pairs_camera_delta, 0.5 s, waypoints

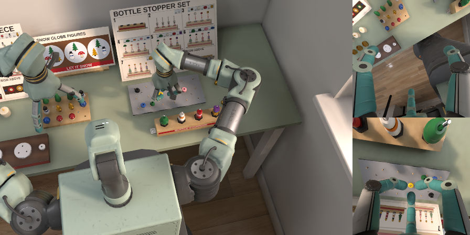R -46 -90 1435, -3 48 88, -99 -16 5, 19, tips 0 -18 133, 15 9 133, -15 9 133. L -361 -38 1074, -3 47 88, 98 -18 13, 142, tips 0 82 147, 71 -41 147, -71 -41 147. Base. Camera 1315, 3 -47 -88

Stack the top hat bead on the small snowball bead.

R: position x=-117 y=-34 z=+76 rotation rx=+0.5 ry=+0.0 rz=+0.0 thumb thumb_x=+0 thumb_y=+0 thumb_z=+0 index index_x=+0 index_y=+0 index_z=+0 middle middle_x=+0 middle_y=+0 middle_z=+0 | L: position x=-1 y=+0 z=+0 | base forward=+0 left=+0 turn_left=+0.0
